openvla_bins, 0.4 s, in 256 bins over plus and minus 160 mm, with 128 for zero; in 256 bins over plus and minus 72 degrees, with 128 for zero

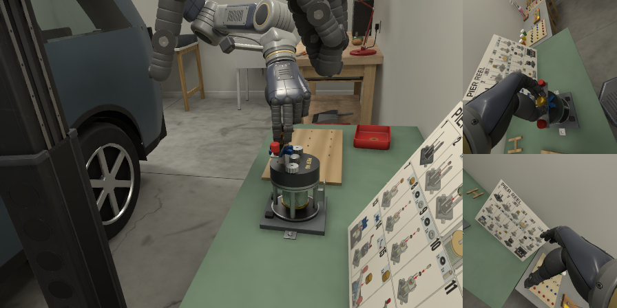R 6 -68 245, 8 91 42, 99 -4 -11, 96, tips 15 -12 123, 21 106 124, 4 106 125, -13 107 122, -28 104 102. L 96 -38 672, 9 90 42, -4 -42 91, 17, tips 16 -30 124, 24 -61 125, 6 -62 125, -10 -41 57, -21 -41 52. Base. Camera 1288, -8 -91 -42

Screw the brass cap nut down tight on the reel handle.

128 128 128 128 128 128 255 128 128 128 128 128 128 128 128 128 128 128 128 128 128 128 128 127 128 135 204 163 5 128 128 128 128 128 128 128 128 128 128 127 127 128 127 127 128 128 128
